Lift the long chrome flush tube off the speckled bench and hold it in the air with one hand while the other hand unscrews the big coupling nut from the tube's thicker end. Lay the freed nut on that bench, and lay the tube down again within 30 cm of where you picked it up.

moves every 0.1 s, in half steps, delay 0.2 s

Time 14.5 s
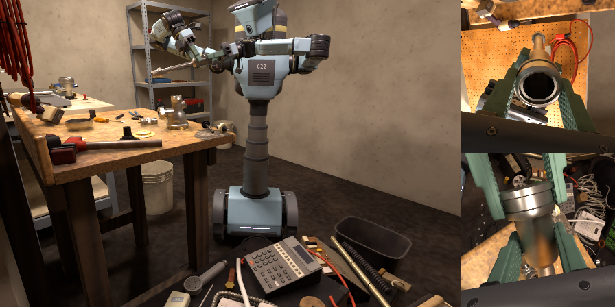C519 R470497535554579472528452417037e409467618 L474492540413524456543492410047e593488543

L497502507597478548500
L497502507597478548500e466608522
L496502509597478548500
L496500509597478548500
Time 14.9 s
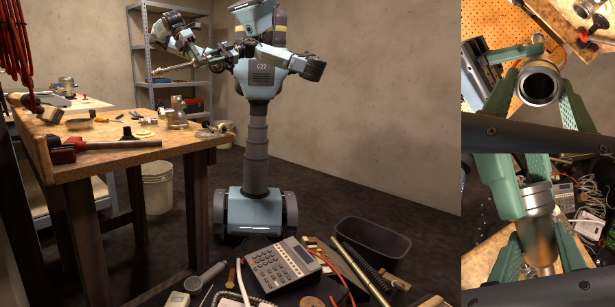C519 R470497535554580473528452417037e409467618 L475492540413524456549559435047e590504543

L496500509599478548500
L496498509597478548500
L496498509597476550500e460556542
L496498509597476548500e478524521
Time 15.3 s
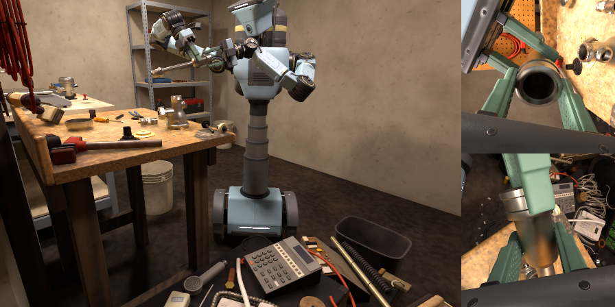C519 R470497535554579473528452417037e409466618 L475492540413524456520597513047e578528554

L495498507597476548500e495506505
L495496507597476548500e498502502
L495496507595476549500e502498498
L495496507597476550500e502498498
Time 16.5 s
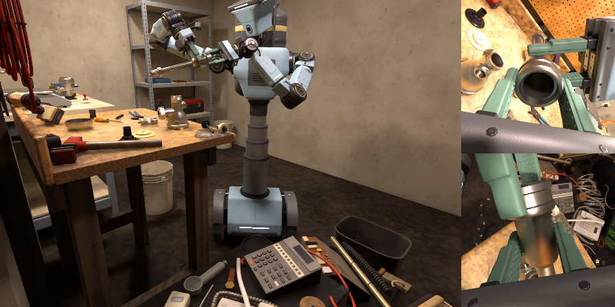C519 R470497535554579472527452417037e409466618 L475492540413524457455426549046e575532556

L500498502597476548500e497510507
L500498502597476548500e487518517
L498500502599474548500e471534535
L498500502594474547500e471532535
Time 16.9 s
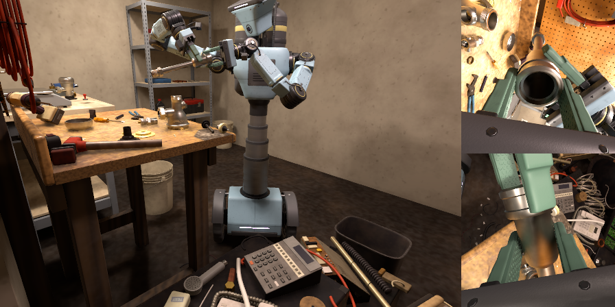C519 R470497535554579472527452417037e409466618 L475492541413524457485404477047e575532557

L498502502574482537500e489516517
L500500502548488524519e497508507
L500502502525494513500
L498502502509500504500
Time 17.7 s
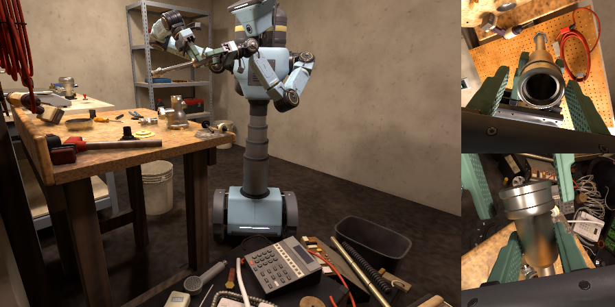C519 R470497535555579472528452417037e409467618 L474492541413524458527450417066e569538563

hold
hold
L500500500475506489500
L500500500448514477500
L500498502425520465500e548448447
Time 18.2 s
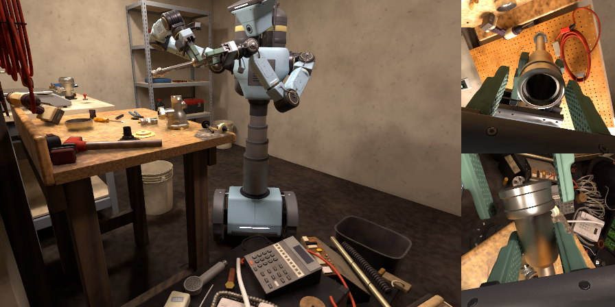C519 R470497535555579472528452417037e409467618 L474492541413523458526448418066e569538563

L500498502410524456500
L502500500406526453500
L500502500404528454500e551420452
L500500500402528454500
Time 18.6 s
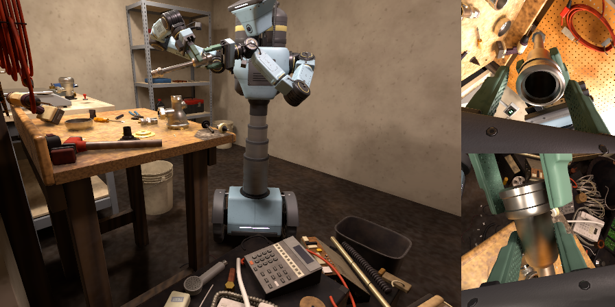C519 R470497535555579472528452417037e409466618 L474492541413523457489405470066e581524551

L502498500402526454500e542404466
L500498502404526454500
L500500500404526454500e531396483
L500500500404526454500
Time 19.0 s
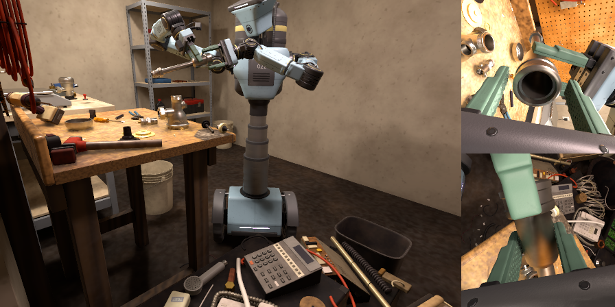C519 R470497535555579472528452417037e409467618 L474492541413523457461415535066e588509544

L502500500404526454500
L500498502403526452500e514398507
L500500500403526452500
L498498500404526454500e501396524
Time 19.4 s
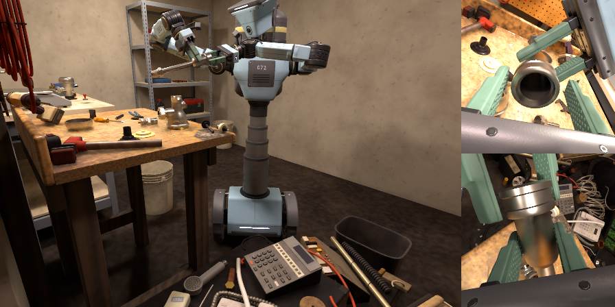C519 R470497535555579472528452417037e409467618 L474492541413523457454489588066e594482543

L500502500406526453500
L500498502404526454500e491400541
L500500502402526454500
L500500502404526454500
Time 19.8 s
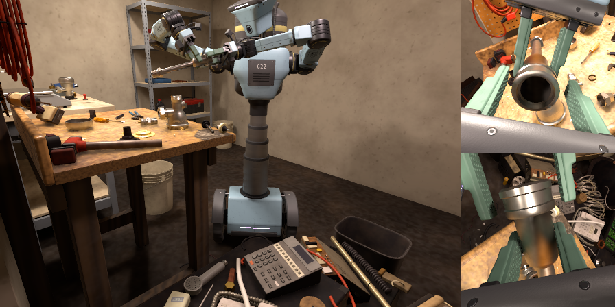C519 R470497535555579472528452417037e409467618 L474492541412523457481565574066e594460550

L500500500404526454500e474420557
L500498500404526454500
L500500502404524454500
L500500502404524454500
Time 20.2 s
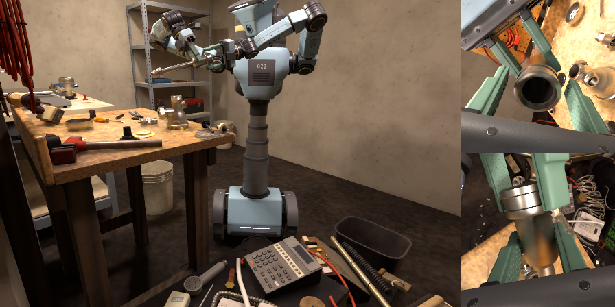C519 R470497535555579472528452417037e409466618 L474492541412523458521597510066e588443561

L500500500404526454500e460450570
L500500500404526454500e461460566
L500500500404526454500e478480538
L500498500404524456500e493496508
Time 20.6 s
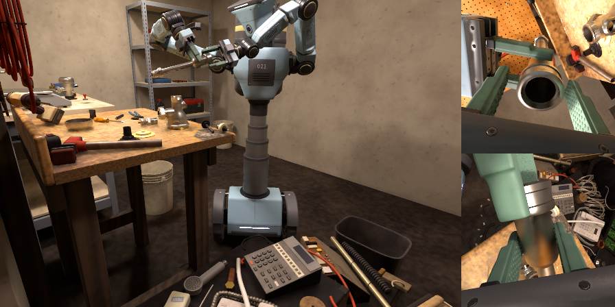C519 R470497535555579472528452417037e409467618 L474492541412523458545572447066e582435572

L500500500409524457500e501502496
L500500502427520465500e500500500
L500500502452514478460e499498504
L500500500475506489460
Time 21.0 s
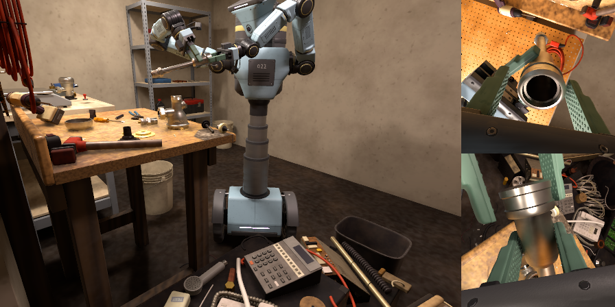C519 R470497535555579472528452417037e409467618 L474492541413523458543498410066e579432577

L500500500493502495460
L498500502500500500460
L499500504502500500490
L499500504502502500490
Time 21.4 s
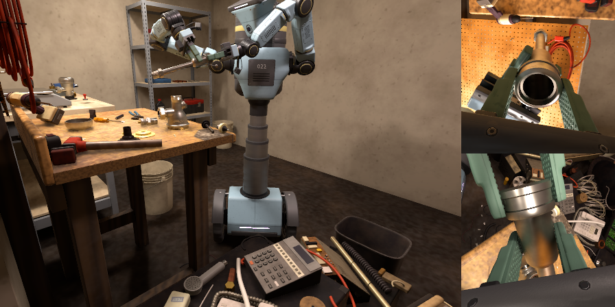C519 R470497535555579473528452417037e409467618 L475492540413523457541485410047e579432578

L499502504500502500490
hold
hold
hold
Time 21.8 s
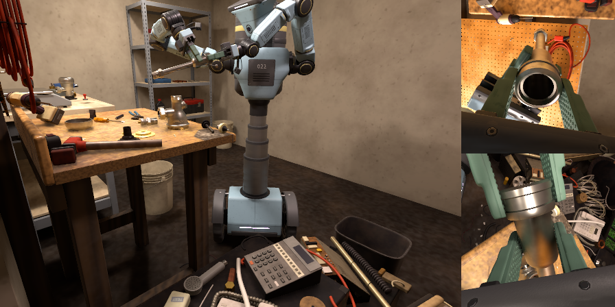C519 R470497535555579473528452417037e409467618 L475492540413523457541485410047e578431578

hold
L499502504530494514500
L499502504557486526500
L501502504582482537500
L501502504598478546500
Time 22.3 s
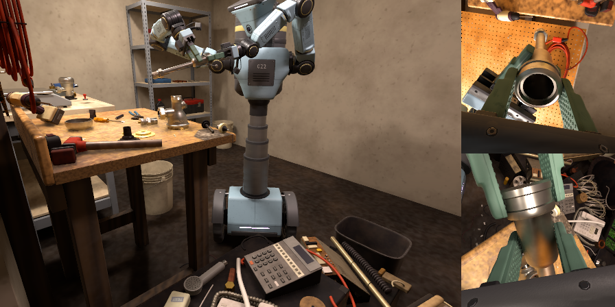C519 R470497536555579473528452417037e409467618 L474492540413523456545500411047e579432577

L499502506606476552500
L499500506608476552500
L500500508608478552500
L500500508606476554500e531590436
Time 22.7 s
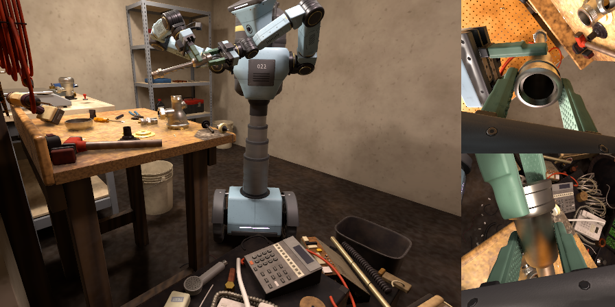C519 R470497535554580472527452417037e409466618 L475492540414524455545577454047e589446559

L500500508606476554500
L499498506606476554500
L499498506606474554500
L499498506606474554500e503610469
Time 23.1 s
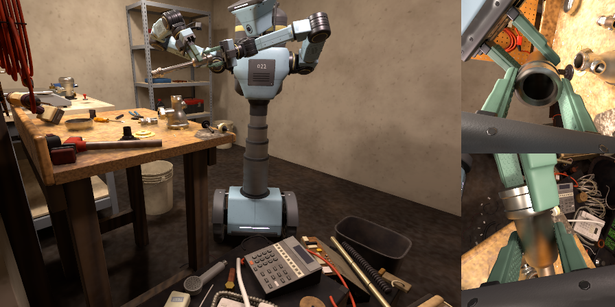C519 R470497536554580473529452417037e409466618 L475492540413524456516596522047e594459550

L499498506606474552500
L499498506606474552500
L501498506606474552500
L501498506606474552500e480608504
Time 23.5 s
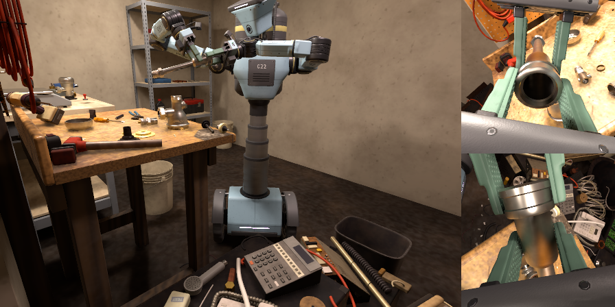C519 R470497536555579473528452417037e409467618 L475492540413524457473551582047e595482543

L501498506608474552500
L502498508608474552500
L502500508606474552500
L501498506606474554500e456598542
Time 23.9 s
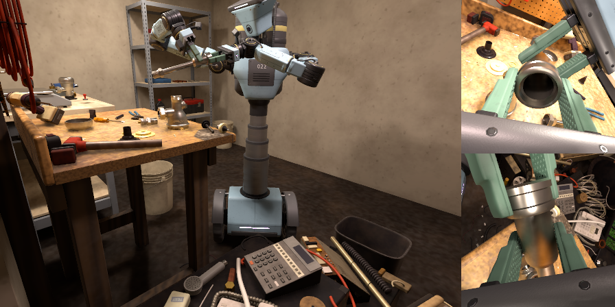C519 R470497536555579473527452416037e409466618 L475492540414524456450458576047e587512545

L501498506606476554500
L501498506606476554500e454576553
L501498506606474554500e474542532
L503498505606474554500e489522517
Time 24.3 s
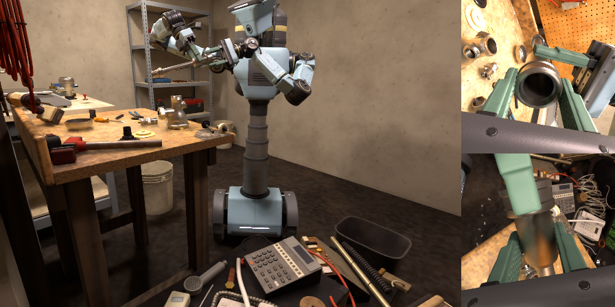C519 R470497536554579472528452417037e409466618 L475492541413524456469405510047e577530555

L503498505606474554500e474534532
L503498505601474551500e463542545
L502498508580480540500e479524527
L503498505553488527500e492512512
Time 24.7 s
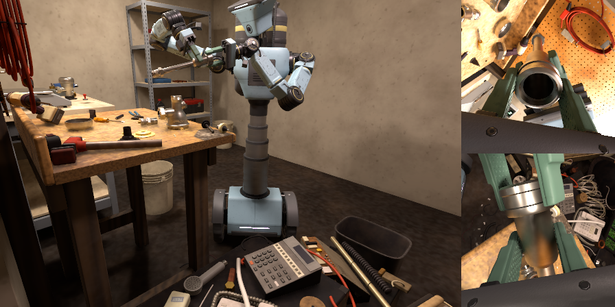C519 R470497536555579473528452417037e409466618 L475492541413524456510423437047e571537562

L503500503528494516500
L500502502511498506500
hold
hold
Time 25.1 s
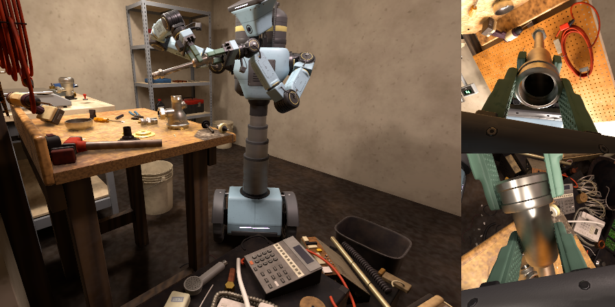C519 R470497535555579473528452417037e409467618 L476491541413523457524442422047e570538564

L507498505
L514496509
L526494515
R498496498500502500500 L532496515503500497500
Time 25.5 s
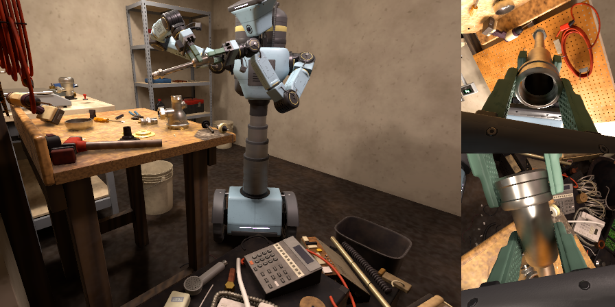C519 R470497535555579473528452417037e409467618 L477491542413523457523443421046e570539564

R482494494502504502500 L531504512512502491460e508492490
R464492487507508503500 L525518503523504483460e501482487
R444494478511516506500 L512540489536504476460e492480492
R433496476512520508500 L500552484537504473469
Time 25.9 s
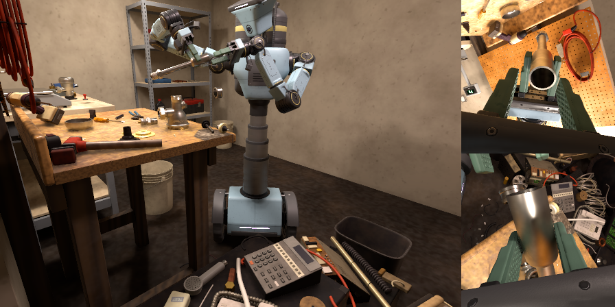C519 R466496534554580473525454415037e409466617 L484492544414533461519449416030e571538562

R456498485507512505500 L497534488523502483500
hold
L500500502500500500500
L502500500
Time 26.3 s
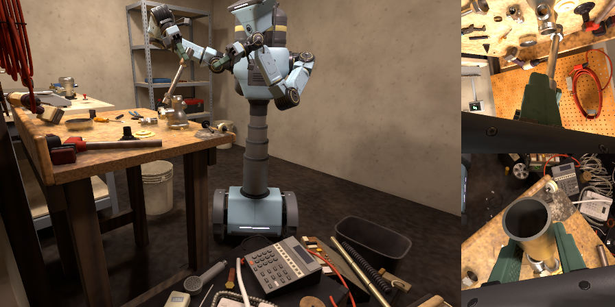C519 R457496530549583473518460410036e410464616 L483499542418549470511463408000e569535562

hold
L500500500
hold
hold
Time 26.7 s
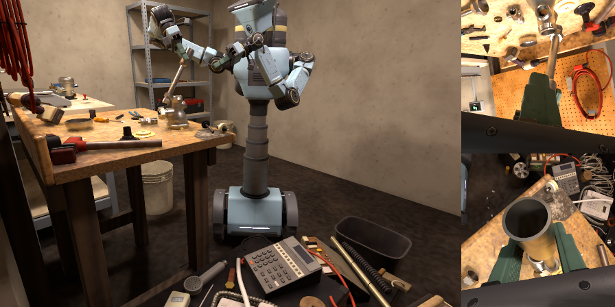C519 R457496530549583473519460410036e410464616 L484499542418549470512463408000e569535562

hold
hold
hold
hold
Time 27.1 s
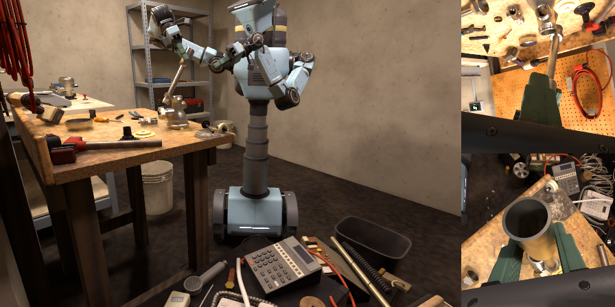C519 R457496530549583473519460410036e410464616 L484499542418549470512463408000e569535562

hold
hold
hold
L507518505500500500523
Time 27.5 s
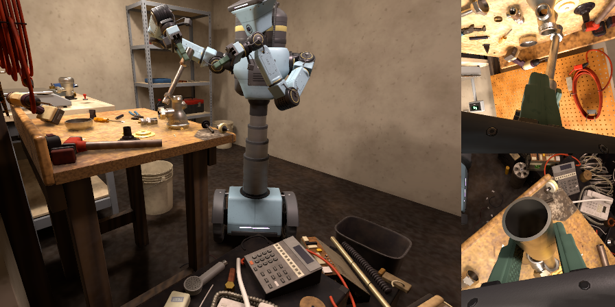C519 R457496530549583473519460410036e410464616 L484499542418549470512463408000e569535562

L516538507502498500540
L524556509504494499540
L531570512504492501540
L538586514504490501540
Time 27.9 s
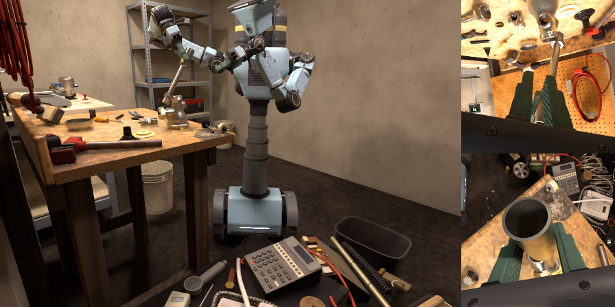C519 R457496530549583473519460410036e410464616 L487507543419550469513464408027e573542564

L542596515506488501540e542584571
L542600515508488500535e528588598
L543600517508486500539e525582613
L542598515506486501500e527570621
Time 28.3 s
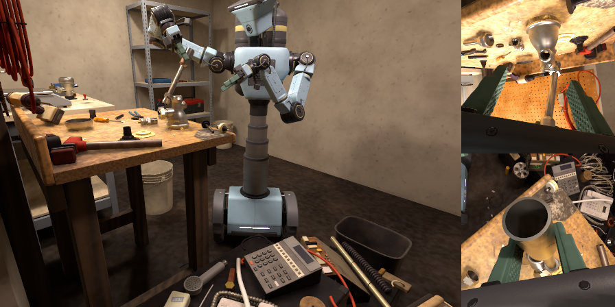C519 R457496530549583473519460410036e410464616 L495527546421550465521468408085e582559580

R500498500 L542596515506486501500e529556623
L538590514506488501500e524540618
L534578513504492499500e517526607
L529566510502494500500e522516579
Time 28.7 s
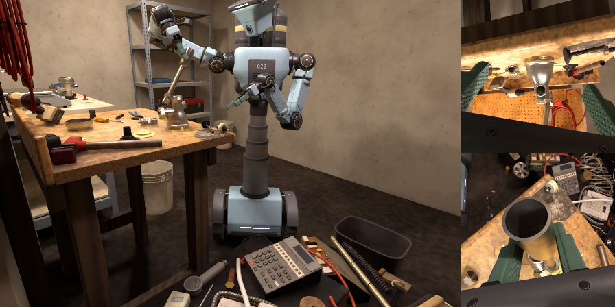C519 R457496530549583473519460410036e410464616 L503545549424551460530473409109e586570599

L523554509502494500500e532510550
L518542506
L513530503502498502500
L507516503
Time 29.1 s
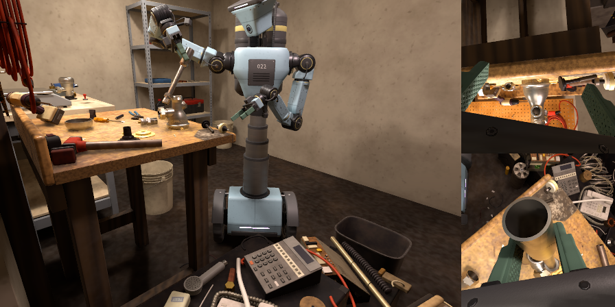C519 R457496530549583473519460410036e410464616 L509559551426552457534474410109e591574617

hold
L500500500
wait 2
R500492500e500492500 L500492500e498492500
R500478500e500480500 L500480500e498480500
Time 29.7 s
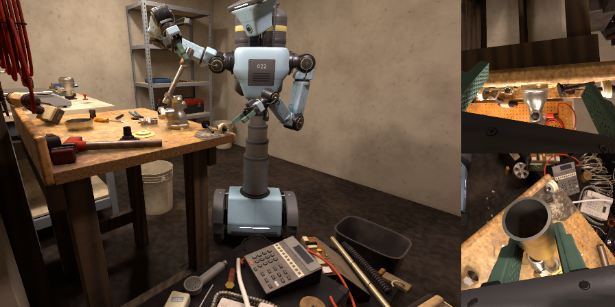C519 R457496530549583473519460410036e410464616 L510562551426552457535475410109e595575620

R500464500e500466500 L500466500e500466500
R500454500e500458500 L500456502e500458498
R500446500e502452500 L500446502e495456497
R500448500e502452502 L500450500e493458497
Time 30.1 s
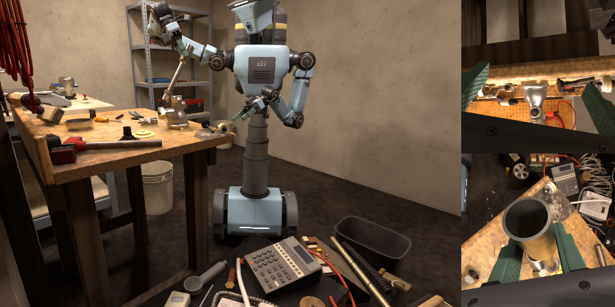C519 R457491530549583473519460410036e410460616 L510557551426552457535475410109e594571620

R500454500e500458502 L500456500e498460498
R500460502e500462500 L500460500e500460500
R498460502e498460500 L500460500e500460500
R500460500e500460500 L500462500e500460500
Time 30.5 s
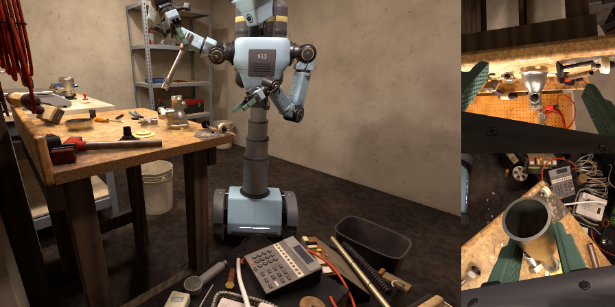C519 R457480530549583473519460410036e411448616 L510545552426552457535475410109e593559619

R500460500e500460500 L500462500e500460500
R500460500e500460500 L500462500e500460500
R500460500e500462500 L500462500e500460500
R500460500e500462500 L500462500e500460500
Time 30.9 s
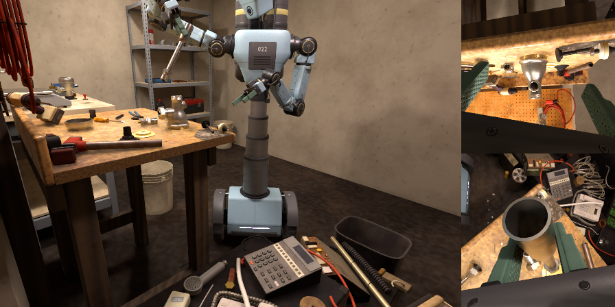C519 R457472530549583473519460410036e411441616 L510538552426552457535475410109e593553619

R500462500e498462500 L500464500e502460502
R500472500e496466501 L500472500e507460505
R500486500 L500486502e507476505
hold
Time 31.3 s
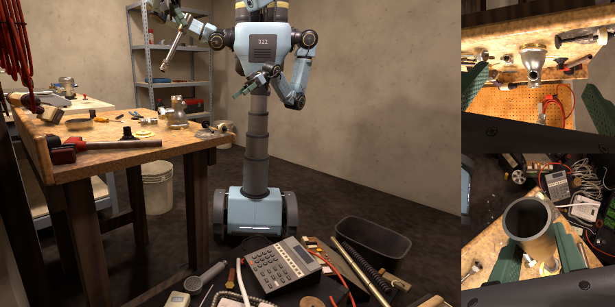C519 R457463530549583473519460410036e410431616 L510529551426552457535475410109e594542620

hold
hold
hold
R503496503 L488484492498502502488
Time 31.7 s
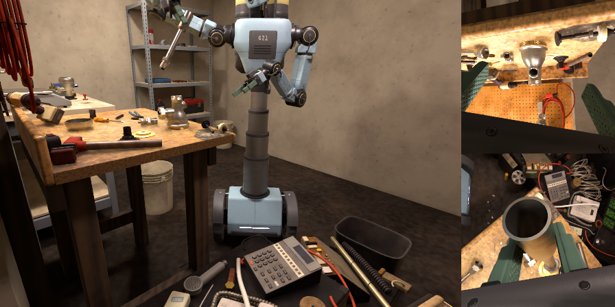C519 R457462530549583473519460410036e410430616 L510528552426552457535475410109e595541620

R505496505 L472468484495506507475
R509498504 L458452476493510514500
R514498507 L450440470492514518484
R516498509 L443426463489518525500e473486434
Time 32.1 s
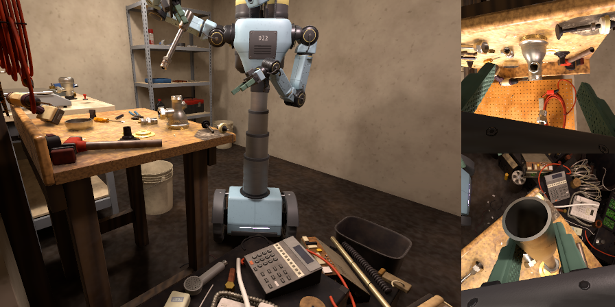C519 R458462531549583473519460410036e410430616 L507525550424549458534475409088e592540617

R517498511 L436416461484522530488e476482427
R517498511 L432410460481524535500e473476426
R514498509 L432408460481524537490e476470427
R514498507 L434410461482524539500
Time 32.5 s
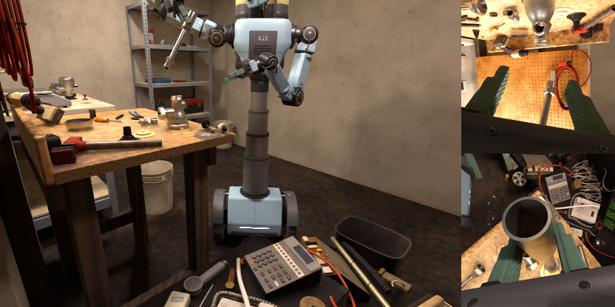C519 R462462533549583473519460410036e410430617 L493507541410528467525471408060e584536600

R511498506 L435416463482522539500e487460421
R510498506 L440426468483518534500e494458417
L447438473484516528500e487456433
R502498502 L453450480489512523500e483458449
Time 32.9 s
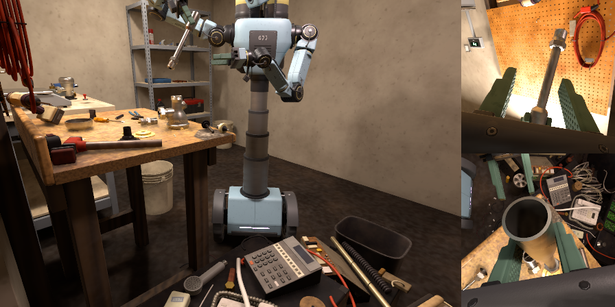C519 R464462535549583473518460410036e410430618 L478488533402498482518464408050e581527583

L456462485492508518500e484462456
L463476490e490468463
L470486494e494472471
L483494498e499484484
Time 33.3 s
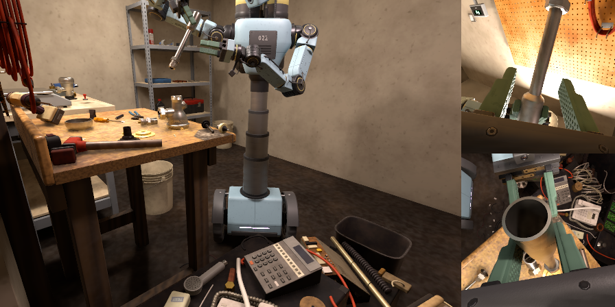C519 R465462535549583473519460410036e410430618 L468478529402482490516459410050e578519572

R500498502 Le499494494
hold
hold
hold
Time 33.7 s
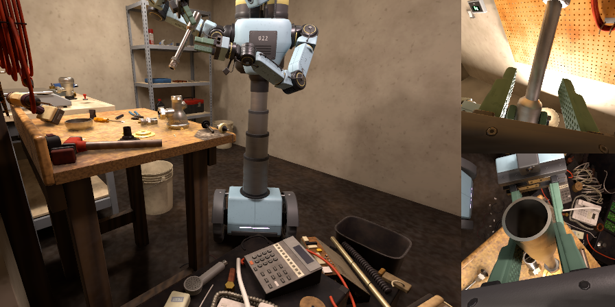C519 R465462535549583473519460410036e410430618 L465477528402482490516459410050e577517570

Le518488480
Le536474457
Le538464451
L500500500e533462456
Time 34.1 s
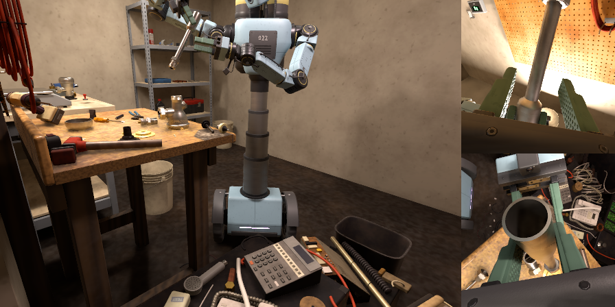C519 R465462535549583473519460410036e410430618 L465477528402482490517459410050e581514566

Le528460459
Le525462464
Le518466471
L498498500e510472479
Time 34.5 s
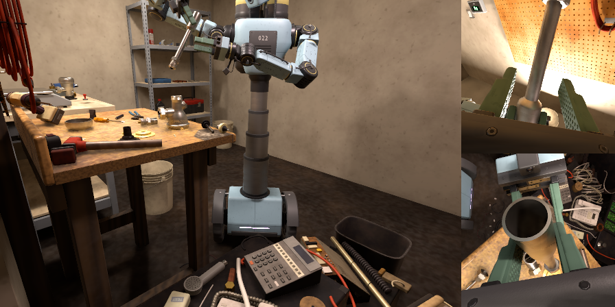C519 R465462535549583473519460410036e410430618 L465477528402482490517459410050e588506557

L480494500498500500500e484482493
L458490497e456490506
L446486496498500500500e440494515
L446490496498500500500e436494518
